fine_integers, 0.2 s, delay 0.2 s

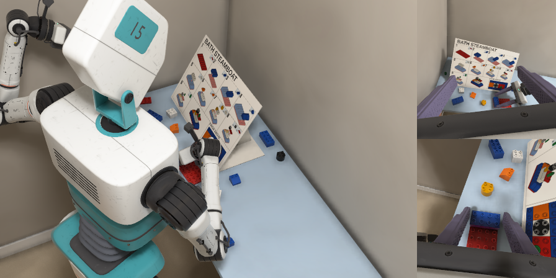R 402 122 42, 17 63 -76, 97 -26 1, 69. L 309 364 441, 77 -45 -45, -27 -88 40, 128. Base. Camera -416 -739 1433, 50 45 -74, 69 -72 2
40175,12227,4234,-20639,-15932,-7712,6883,30914,36382,44109,23186,-674,12586,12800,0,0,0

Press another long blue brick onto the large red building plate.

38787,6767,10945,-20644,-15930,-7682,6883,35258,37143,34732,25345,399,11058,8604,2,1,0
